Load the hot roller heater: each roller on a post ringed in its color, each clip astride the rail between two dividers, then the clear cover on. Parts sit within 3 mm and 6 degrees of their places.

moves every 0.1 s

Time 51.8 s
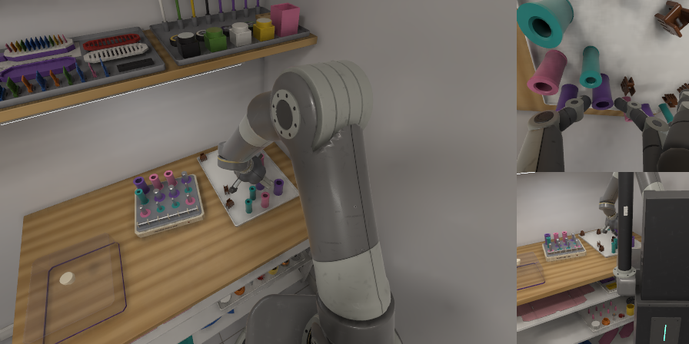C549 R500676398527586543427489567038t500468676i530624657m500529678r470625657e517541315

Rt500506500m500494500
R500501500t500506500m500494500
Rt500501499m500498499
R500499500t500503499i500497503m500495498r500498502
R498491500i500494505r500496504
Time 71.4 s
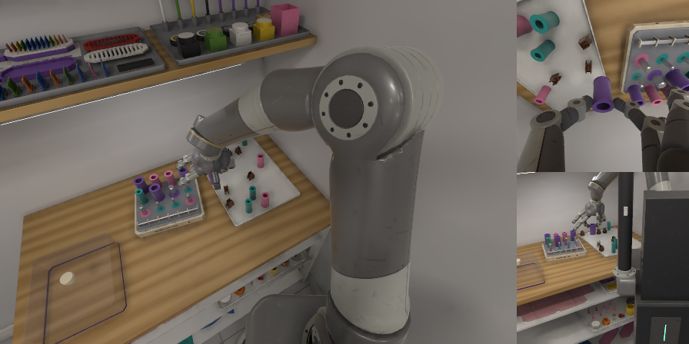C549 R456652386483591539405494471033t500471675i530611668m500527678r470611668e529533306

R450497498500470501500
R449497498500470501500e508524537
R450498499499470501500e506529540
R454499500499473501500e500530536
R459500499500476502500
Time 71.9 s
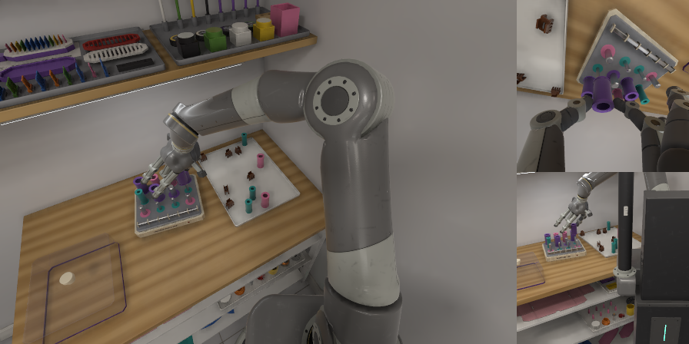C549 R430651385466591524431494428033t500471675i530611668m500527678r470611668e530546324

R470502498500482502500
R482503499500489501500
R491502500
R497501500500499501500
R500500499
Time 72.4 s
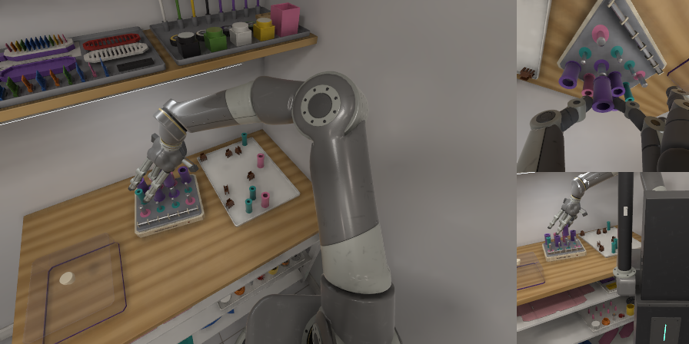C549 R418652384460590516451493413033t500471675i530611668m500527678r470611668e528554332

hold
hold
hold
hold
R500505500
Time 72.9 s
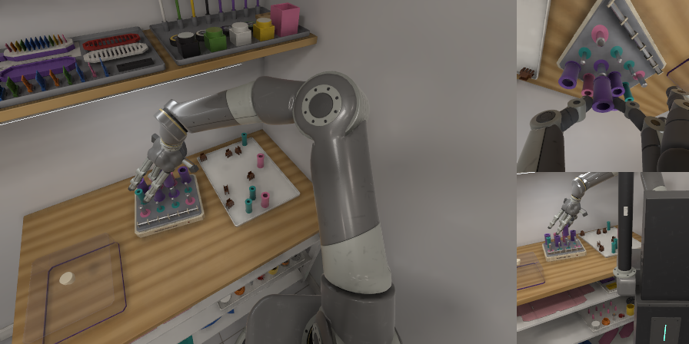C549 R418652384460590516451493413033t500471675i530611668m500527678r470611668e528554331

R500509499
R500511499
R500509500
R500510500
R501513500
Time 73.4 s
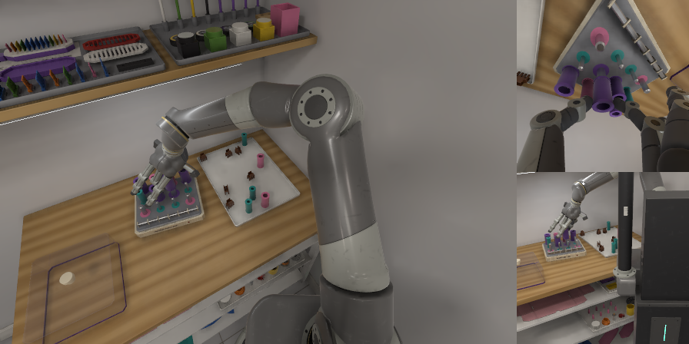C549 R418658383460590515451493413033t500471675i530611668m500527678r470611668e527556333

R501518500
R500521500
R500519500
R500514500
R500507499
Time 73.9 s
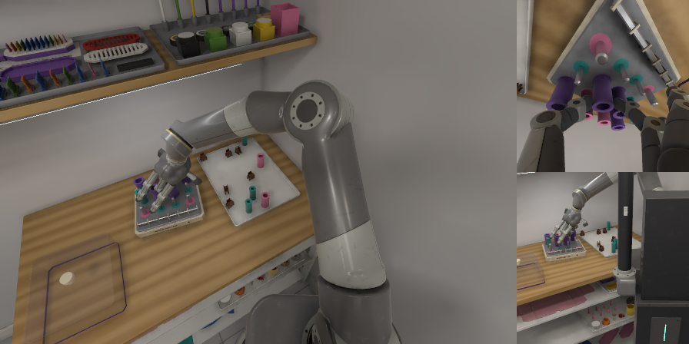C549 R418668383460590515451493413033t500471675i530611668m500527678r470611668e525559335

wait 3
Rt500502500m500497499
Rt500501500m500499500
Rt500499500m500501500
Rt500498500m500502500
Rt500496500m500503500
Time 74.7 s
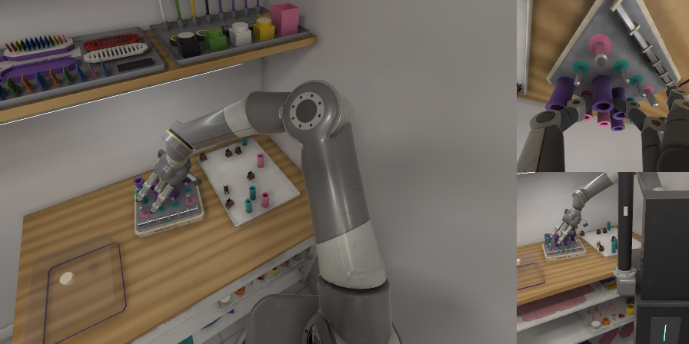C549 R418668383460590516451493413035t500470676i530611668m500529678r470611668e525559336

Rt500496500m500504500
Ri500504497r500504497
Ri500508494r500509494
Rt500499500i500510492r500511492
R501501500i500509493r500509493
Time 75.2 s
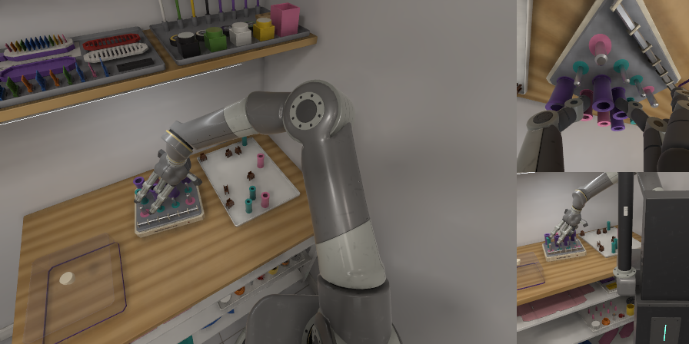C549 R418668383460590516451493413043t500466676i530618663m500532678r470619662e525559336

R501499500i500506495r500505495
R500489501r500503497
R502478503500501500500t500504500i500502498m500496500
R513478515500503500500t500503499i500499500m500496499r500503497
R525484529500506500500t500503500i500501499m500497500r500504496
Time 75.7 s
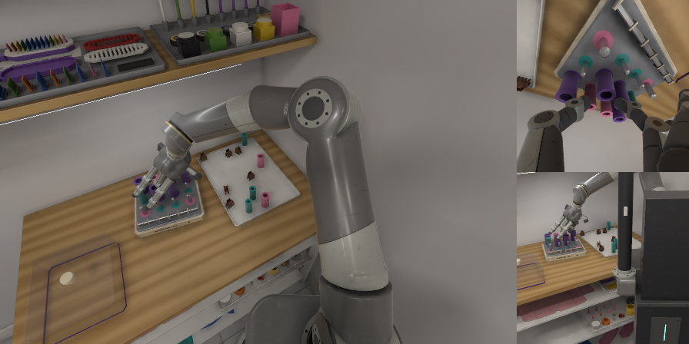C549 R420661387460590517449493414039t500468676i530624658m500530678r470621661e528557334

R532492539500508500500i500500501m500497499r500503497
R533498541500509500500t500502500i500497503m500496499r500501499
R533501540500509500500t500501500i500499500m500498500r500505496
R534500541500510500500t500502500i500498502m500497500r500503498
R534500541500510500500t500500501i500505496m500502501r500505496
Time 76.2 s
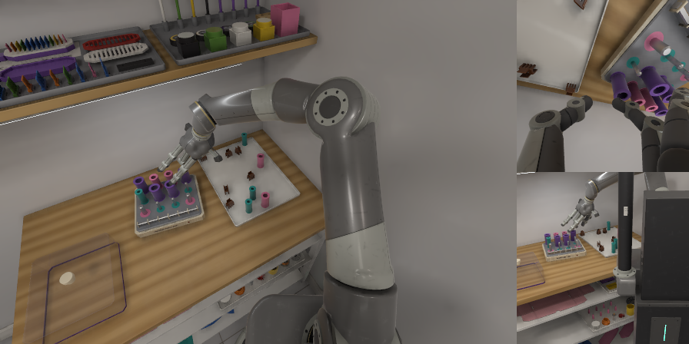C549 R439659409464590523435493425033t500470676i530619662m500526677r470621660e535559336

R533500541500509500500i500505496r500504497
R533500541500509500500t500499500i500504496
R534500541500509499500m500501500
R534500541501509499500
R533500541501509500500
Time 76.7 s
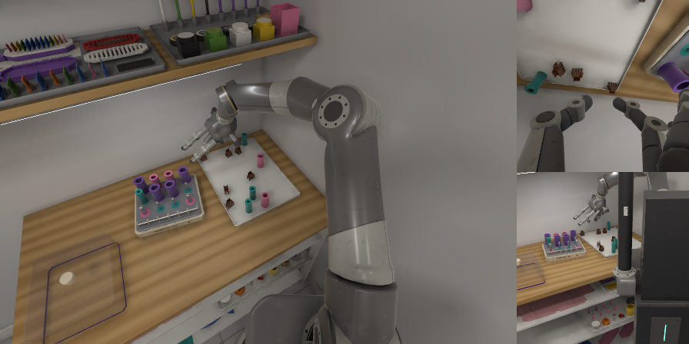C549 R457659432469591528423493437035t500469676i530624657m500528678r470624657e540565341

R533500541501509500500
R534500541500509500500
R533500541500509500500e502522512
R533501540501510499500e500523512
R529505536501509499500e496523511
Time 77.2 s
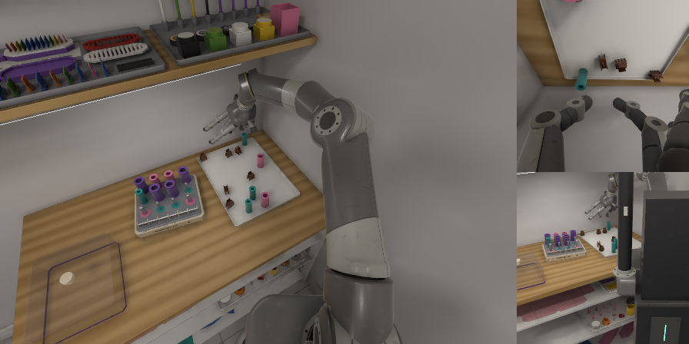C549 R476659454474591533413493451035t500469676i530624657m500528678r470625657e541576347

R523510529501506500500e495522510
R513514518501504500500
R505515507
R500509501
hold
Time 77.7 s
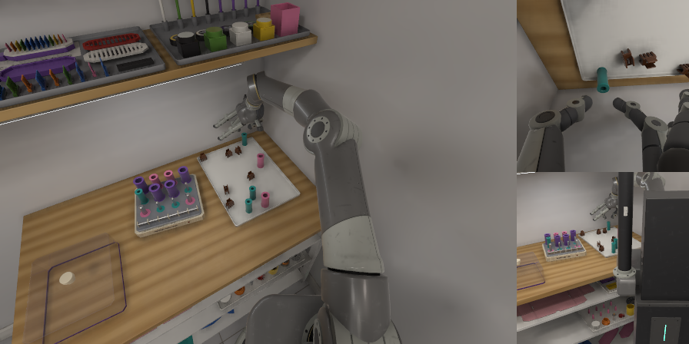C549 R483666463476591535410493457035t500469676i530624657m500528678r470625657e539584350

hold
hold
hold
R500508499
R499516499
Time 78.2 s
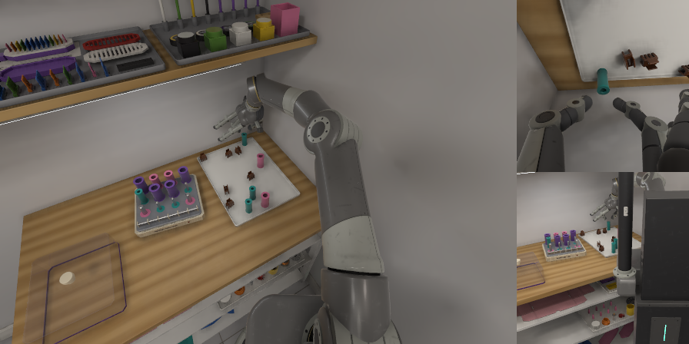C549 R483668463477591535410493457035t500469676i530624657m500528678r470625657e539584351

R499520500
R499519500t500504500m500496500
R500514499t500505500m500495500
R501509500t500505500
R501505500t500505500m500495500
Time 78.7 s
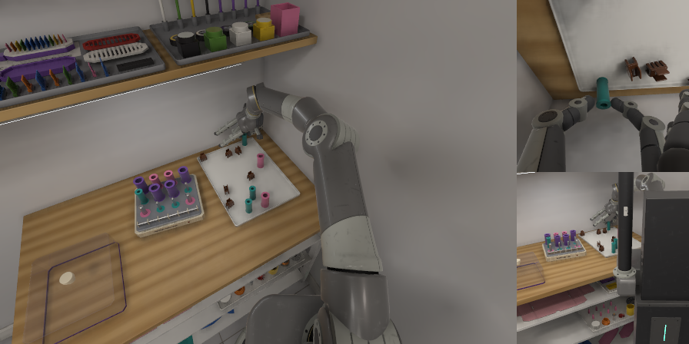C549 R483676463477590535410493457026t500474676i530624657m500524678r470625657e539588352

Rt500505500m500495500
Rt500505500m500495500
R500498499t500501500m500499500
R498490498500499500500t500502499i500497503m500495498r500497503
R496479494500498500500i500494505r500493506
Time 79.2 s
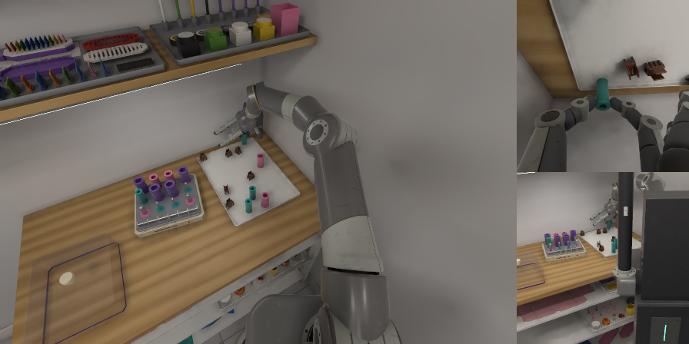C549 R482673462476590535410493456021t500476676i530623658m500521678r470623658e539587351

R489471483500496500500t500504499i500493506m500494498r500493506
R481469472500494500500i500492506r500494505
R475474464500492500500i500492506r500495504
R473481461499491500500r500496503
R472488459499490500500
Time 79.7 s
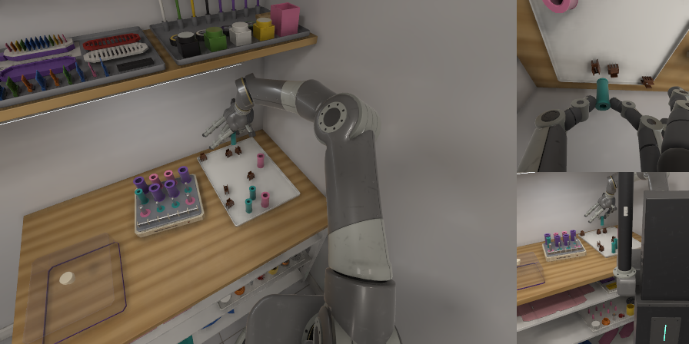C549 R472660447472590533416494446020t500477676i530613666m500521678r470615665e542571344

R471491458499490500500e505480488
R471492458500490500500i500498501r500498501e504483489
R471492458500490500500
R471493457499490500500r500498501
R470493457499489500500
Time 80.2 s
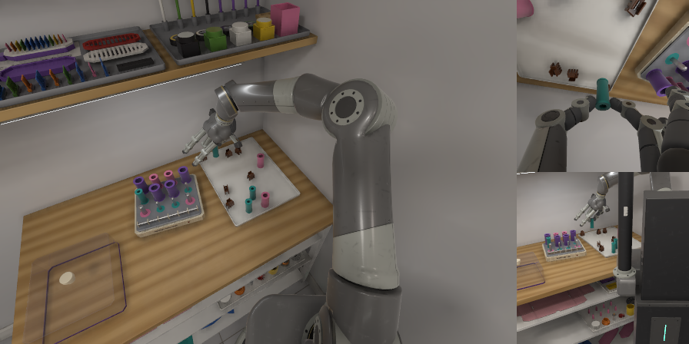C549 R454655421466590527429494430020t500477676i530610668m500521678r470612667e543560337

R471493458499489500500
R471493458499490500500
R471493458499490500500
R471493459499490501500
R474495462499491501500
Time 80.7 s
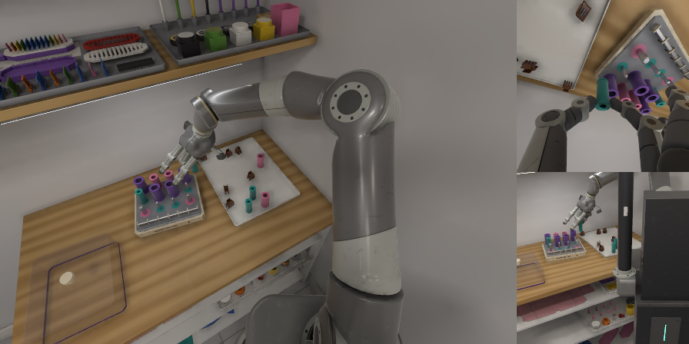C549 R437652398462590519444494417020t500477676i530610668m500521678r470611667e540554332

R477497467500492500500
R483500476500494500500
R489502484499496500500
R496501493
R499500498
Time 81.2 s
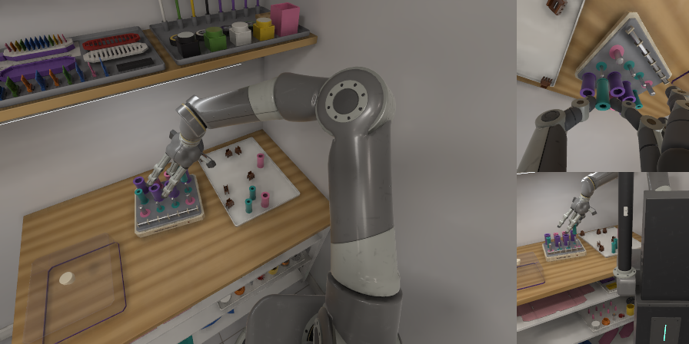C549 R431652388460590516451494413020t500477676i530610668m500521678r470611667e537552330

hold
hold
R500505500
R500510500501500500500
R500511500
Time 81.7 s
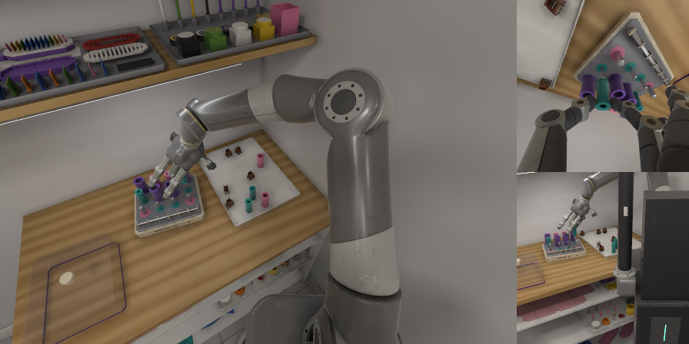C549 R431655388460590516451494413020t500477676i530610668m500521678r470611667e536552331

R500510500
R500510500
R500512500
R500517500
R500521500
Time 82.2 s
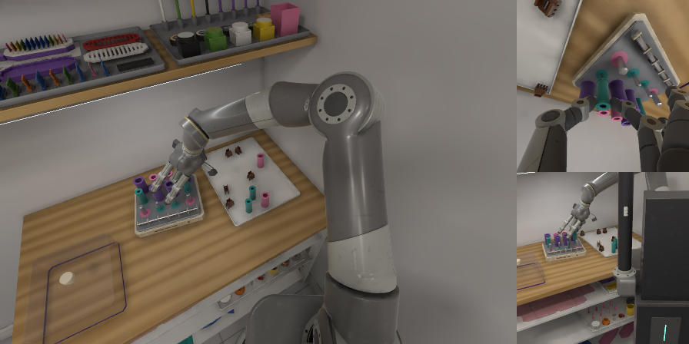C549 R431661388460590516451494413020t500477676i530610668m500521678r470611667e535555333

R500520500
R500514499
R501507499
hold
hold
hold
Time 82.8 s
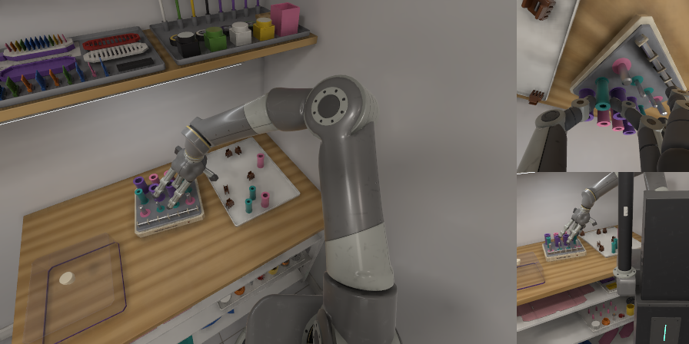C549 R431668388460590516451494413020t500477676i530610668m500521678r470611667e534557335

Rt500502499m500498499
Rt500501500m500499500
R500500500t500498500m500501500
Rt500497500m500503500
Rt500495500m500504500
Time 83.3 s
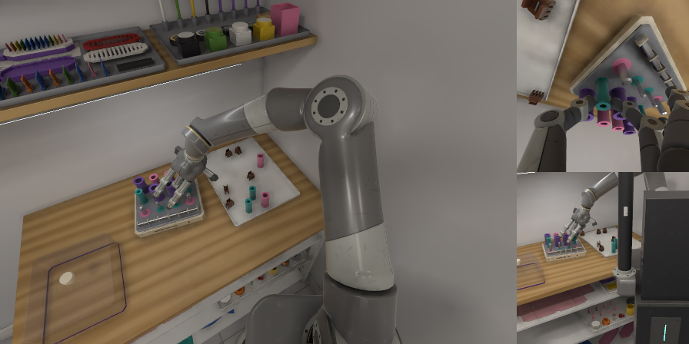C549 R431668388460590516451494413024t500475676i530610668m500522678r470611667e534557335

Rm500504500
Ri500507495r500506495
Ri500511492r500510493
Ri500511492r500510492
Ri500508494r500507494
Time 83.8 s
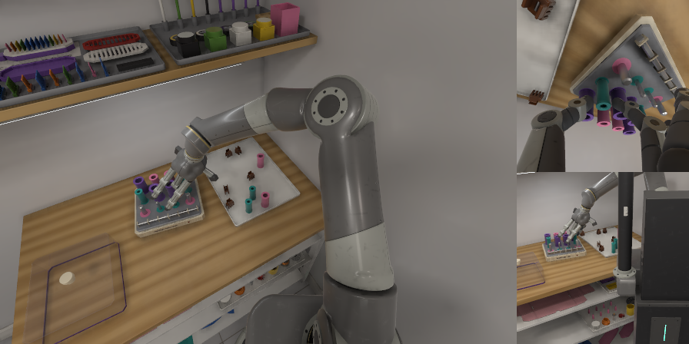C549 R431668388460590516451494413031t500472676i530620661m500526678r470620661e534557335

R502495500500499499500i500505496r500504497
R504486499499496498500
R511481498498490494500t500503499m500497499
R520481495496481489500t500504499i500497502m500495499r500496504
R525485493495475486500t500502499i500500499m500498499r500499500
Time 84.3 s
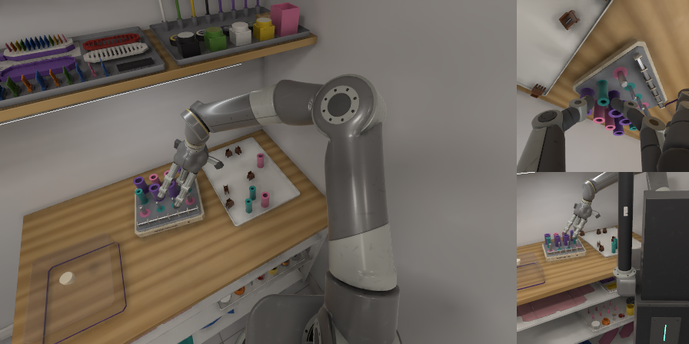C549 R437660386469595506470496405026t500474676i530622659m500523678r470623659e537557335

R527491492496473484500t500503499i500497503m500496499r500498501
R528495491498472482500t500501500i500502498m500499500r500502498
R528498490500471481500t500502500i500497503m500497500r500498502
R528500490501471481500r500496504
R529501489503471482500t500499501i500505496m500502501r500502498
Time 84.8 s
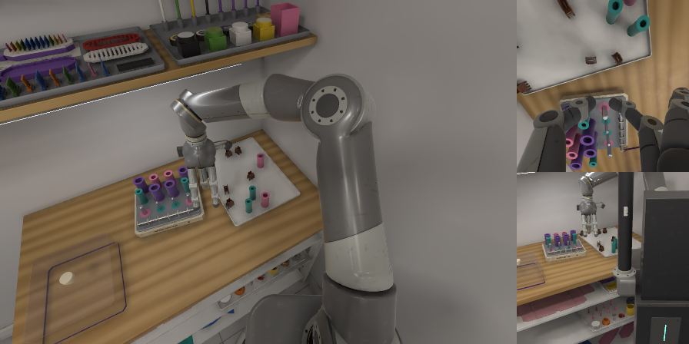C549 R454658381501600497523497403021t500476675i530618663m500520677r470620661e532556334

R529502488506471483500i500505496e491487488
R530505487508471483500
R528509488509473485500i500503497
R525514489509476488500i500502498
R519517491507482491500
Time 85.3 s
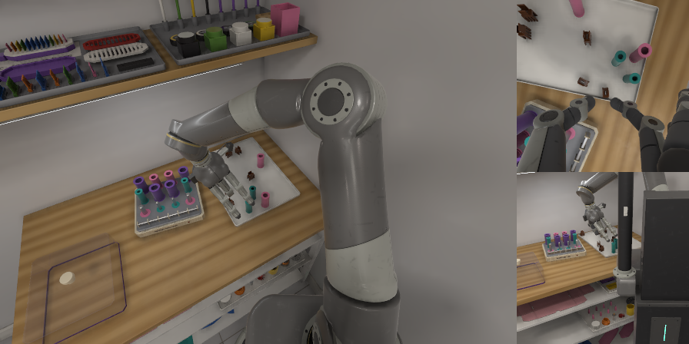C549 R469663375523595519567499425025t500474676i530624658m500523678r470625657e530548326

R511517495504491495500
R504513498502497498500
R501506499
hold
hold
hold
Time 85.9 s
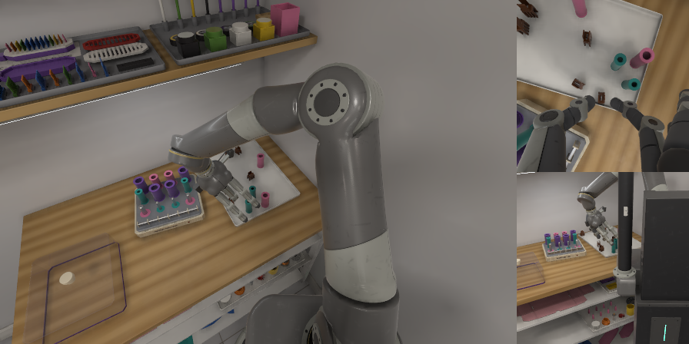C549 R471667375525594523570499429025t500474676i530624657m500523678r470625657e529547325

hold
R499511500
R499523501500499500500
R499528501
R500526500t500505500m500496500e496515514
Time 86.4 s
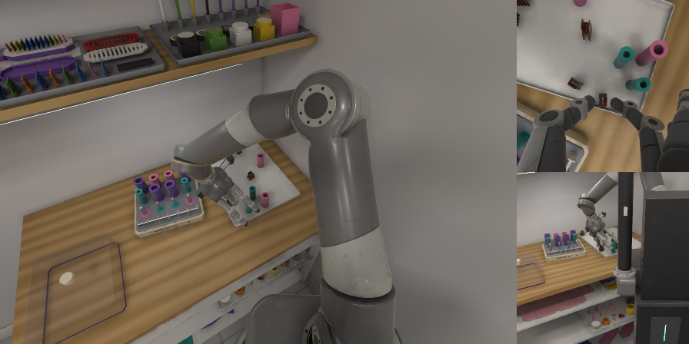C549 R470675375525594523571498430025t500474676i530624657m500523678r470625657e527551329

R500518499500500500500m500495500
R500510500t500506500m500495500
R500504499t500505500m500495500
R500502499t500505500m500495500
Rt500501499m500498499r500500501
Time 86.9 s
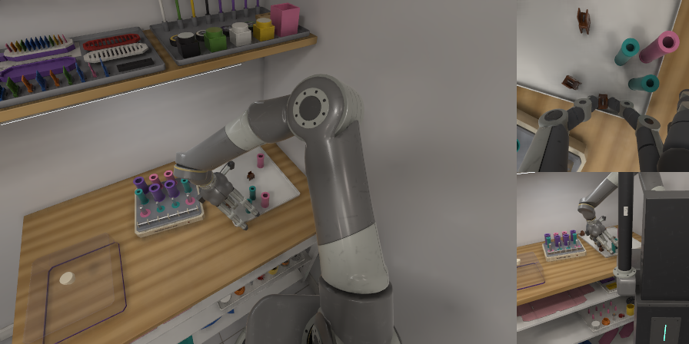C549 R470681375525594523571498429014t500481676i530624657m500518679r470625657e526555332

R500499500i500498502r500498502
R497492499500501500500i500497503r500496504
R492484498500503500500i500496503r500496504
R482478495500508500500i500499501r500497503
R472476491500512500500r500499501
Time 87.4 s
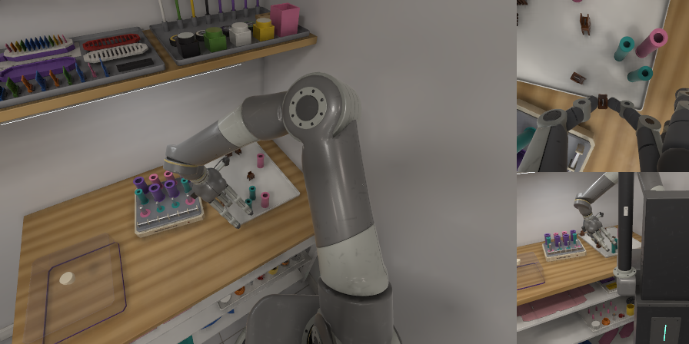C549 R464674373527594521564499424015t500480676i530622660m500518678r470621660e523553330

R465478489500514500500i500499501
R464482489500514499500i500499500r500501499
R464486489500515499500
R465488489500515500500i500499500e473513501
R469491490500512500500
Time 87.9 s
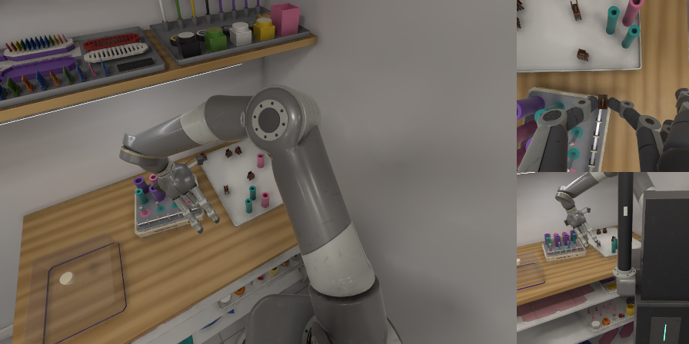C549 R445665367532594513541498409015t500480676i530620660m500518678r470620661e509557329

R475496492500510500500
R482501494500507500500
R489505497500504500500
R496504499
hold
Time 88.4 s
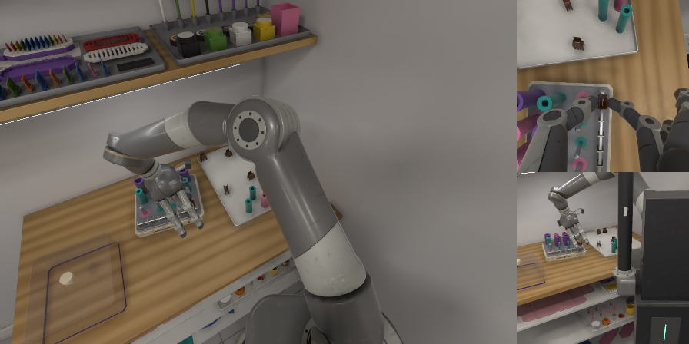C549 R438666364533594509532498405015t500480676i530620661m500518678r470620662e501561329

hold
hold
R500500500
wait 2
R501503500
R501506500
R501506500500499500500
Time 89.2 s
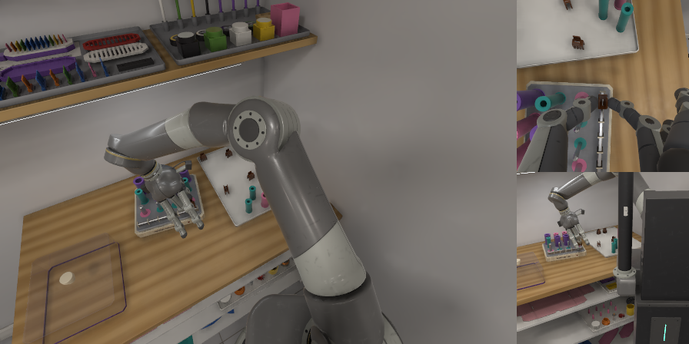C549 R438667364533594509532498405015t500480676i530620661m500518678r470620662e501562329

R500505500
R500505500
R500506500
R500508500
R500508500
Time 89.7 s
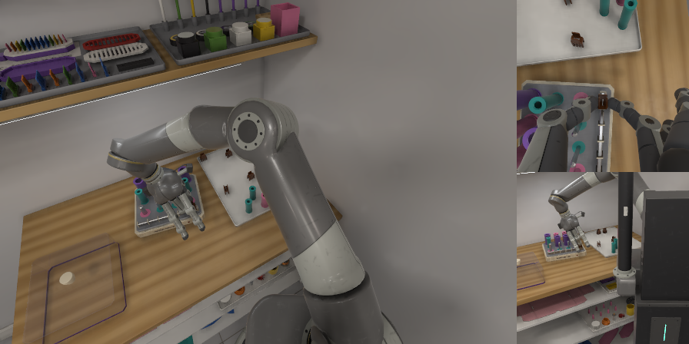C549 R438670364533594510533498406015t500480676i530620661m500518678r470620662e500563330

R500507500
R500505500
Rt500501500i500500501
R501501500
hold
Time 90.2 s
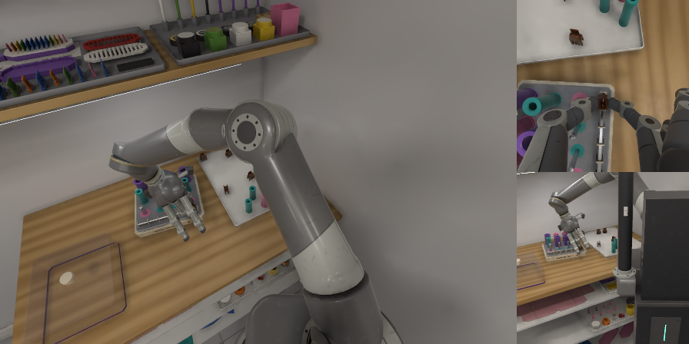C549 R438673364533594510533498406014t500480675i530621660m500518678r470620662e500564331

Ri500500499
Rr500502499
R500501500i500501499m500499500r500501500
Rt500499500m500501500
Rt500497500i500504497m500502500r500499501
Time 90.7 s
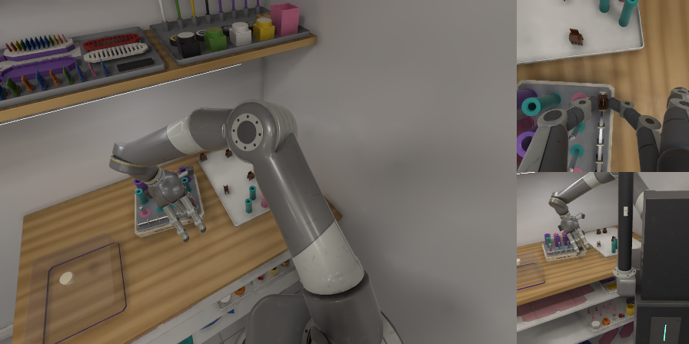C549 R438673364533594510533498406014t500481675i530617664m500519678r470621661e500564331

Rm500502500
hold
hold
R500500500t500497501
R501499500500501500500t500496501
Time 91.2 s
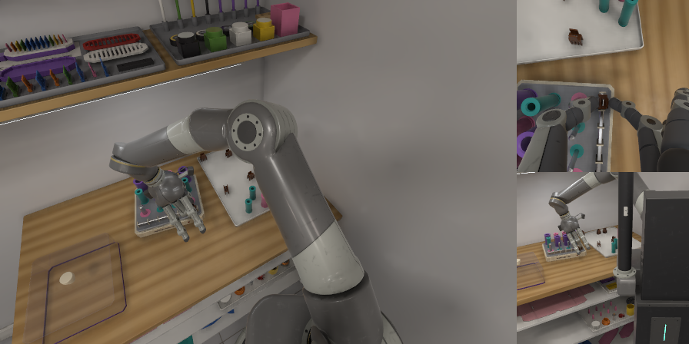C549 R438673364533594510533498406017t500480675i530620661m500521678r470619662e500564331

R504494504499507501500
R509489509499514501500
R516488515499522502500i500501499r500501499
R520489519500530503500i500503498r500503497e518502510
R522492521500534503500i500503497r500504496
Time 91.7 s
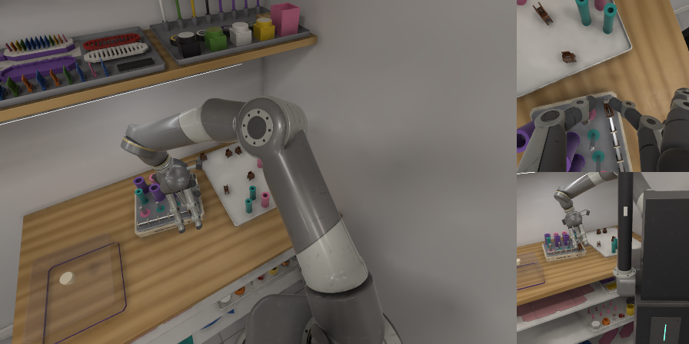C549 R443668369532595501507498400021t500477676i530620661m500521678r470619662e506564333

R524494521500535503500t500498500i500504497m500503500
R523495521500534503500
R524495521501534503500t500498500
R524496522501535502500
R524497521501534502500i500501499
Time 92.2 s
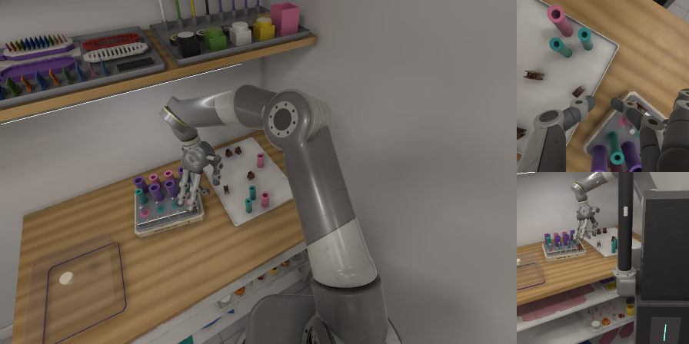C549 R457665381519597483437498422025t500475676i530623658m500523678r470618662e517564337

R524497520502534502500e526498505
R524497520503534502500i500502498
R524497520503534502500
R524497519503534501500
R524497519503534501500
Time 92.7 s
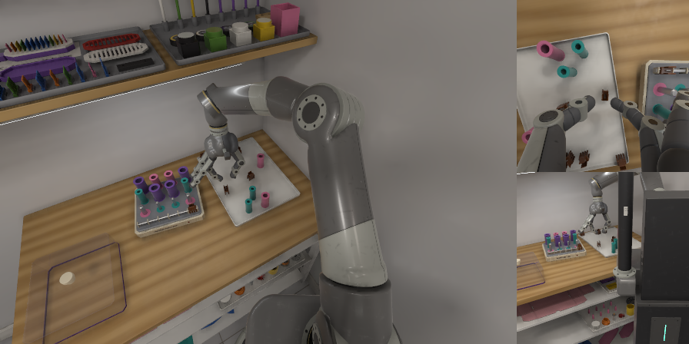C549 R470664392503598480403499477026t500474676i530623659m500524678r470618662e531561338

R524498519503534501500
R523499519503534500500
R523499519503535499500
R523500519503535499500e514494496
R523501518503533499500
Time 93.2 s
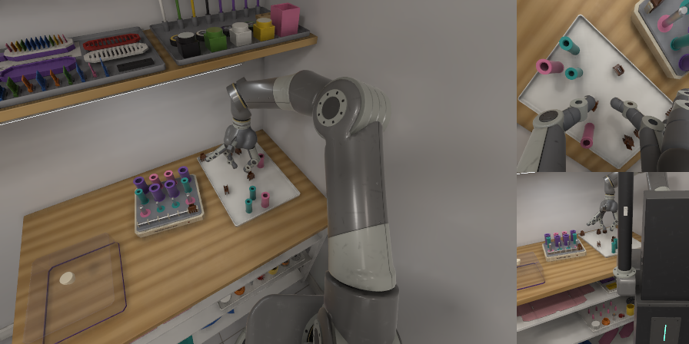C549 R483663403493599488410499543026t500474676i530623659m500524678r470618662e539558336

R521504516502530499500
R516506513502526499500
R511509510502518499500
R507510506501510499500
R503507502500505499500
